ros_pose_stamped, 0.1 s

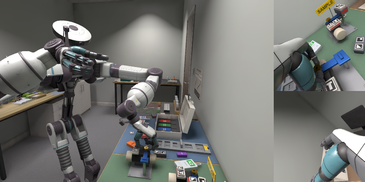R 670 -312 593, 87 46 -18, 44 -89 -13, 119, tips 21 -14 152, 30 130 154, 6 130 155. L 676 1 101, 0 1 -100, -90 -43 0, 9, tips 25 -35 133, 27 -76 134, 9 -53 89. Base. Camera 1140 -712 626, -58 78 -22, 80 60 0
right_pose: {position: {x: 0.6696, y: -0.3116, z: 0.5931}, orientation: {x: -0.755, y: -0.135, z: -0.612, w: 0.195}}
right_gripper: {position: 0.1190}
right_thumb: {thumb_x: 0.0213, thumb_y: -0.0136, thumb_z: 0.1519}
right_index: {index_x: 0.0299, index_y: 0.1296, index_z: 0.1536}
right_middle: {middle_x: 0.0058, middle_y: 0.1302, middle_z: 0.1545}
left_pose: {position: {x: 0.6761, y: 0.0014, z: 0.1007}, orientation: {x: -0.846, y: 0.533, z: 0.005, w: 0.005}}
left_gripper: {position: 0.0091}
left_thumb: {thumb_x: 0.0248, thumb_y: -0.0353, thumb_z: 0.1327}
left_index: {index_x: 0.0265, index_y: -0.0764, index_z: 0.1343}
left_middle: {middle_x: 0.0089, middle_y: -0.0532, middle_z: 0.0888}
base: {forward: 0.0000, left: 0.0000, turn_left: 0.000}

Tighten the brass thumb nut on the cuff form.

right_pose: {position: {x: 0.6693, y: -0.3101, z: 0.5937}, orientation: {x: -0.755, y: -0.135, z: -0.612, w: 0.194}}
right_thumb: {thumb_x: 0.0212, thumb_y: -0.0135, thumb_z: 0.1519}
left_pose: {position: {x: 0.6775, y: 0.0031, z: 0.1016}, orientation: {x: -0.696, y: 0.718, z: 0.003, w: 0.001}}
left_gripper: {position: 0.0000}
left_thumb: {thumb_x: 0.0249, thumb_y: -0.0430, thumb_z: 0.1306}
left_index: {index_x: 0.0275, index_y: -0.0693, index_z: 0.1321}
left_middle: {middle_x: 0.0089, middle_y: -0.0534, middle_z: 0.0847}
base: {forward: -0.0002, left: 0.0002, turn_left: 0.000}
